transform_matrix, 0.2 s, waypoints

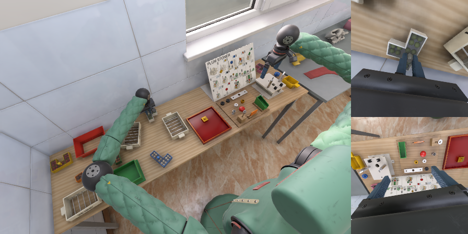R 524 -548 320, 0 0 -100, 0 100 0, 110. L 926 93 53, 14 -1 -99, 8 100 0, 15. Base. Camera 216 272 958, 50 -28 -82, -58 -81 -8
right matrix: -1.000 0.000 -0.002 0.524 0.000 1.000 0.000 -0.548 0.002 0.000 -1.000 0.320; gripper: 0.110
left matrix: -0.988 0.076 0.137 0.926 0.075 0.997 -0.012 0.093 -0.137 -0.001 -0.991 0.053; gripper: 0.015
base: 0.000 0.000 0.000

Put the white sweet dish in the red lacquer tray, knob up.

right matrix: -1.000 0.000 -0.001 0.524 0.000 1.000 -0.001 -0.548 0.001 -0.001 -1.000 0.321
left matrix: -0.988 0.076 0.136 0.919 0.075 0.997 -0.012 0.092 -0.137 -0.002 -0.991 0.085; gripper: 0.001
